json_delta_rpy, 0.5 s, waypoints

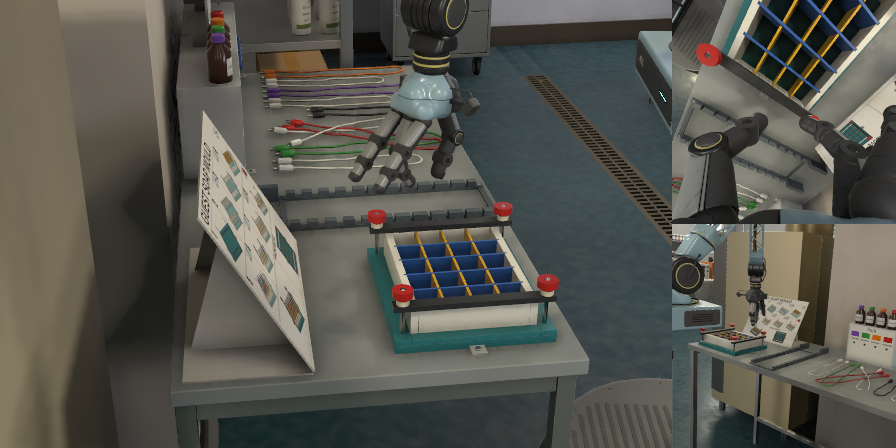R 576 246 1052, 4 3 -100, 71 70 5, 42, tips 0 -34 176, 30 125 157, 0 31 178, -30 125 157. Base. Camera 571 1829 1736, 9 -89 -44, -100 -9 -2

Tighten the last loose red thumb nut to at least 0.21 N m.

{"arm": {"position": {"x": 44.7, "y": 9.6, "z": -12.9}, "rotation": {"roll": 0.1, "pitch": -0.2, "yaw": 53.5}, "thumb": {"thumb_x": 0.0, "thumb_y": 0.1, "thumb_z": 0.4}, "index": {"index_x": 0.0, "index_y": 0.0, "index_z": -0.1}, "middle": {"middle_x": 0.0, "middle_y": 0.0, "middle_z": -0.1}, "ring": {"ring_x": 0.0, "ring_y": 0.1, "ring_z": 0.3}}, "base": {"forward": 0.1, "left": 0.0, "turn_left": 0.0}}
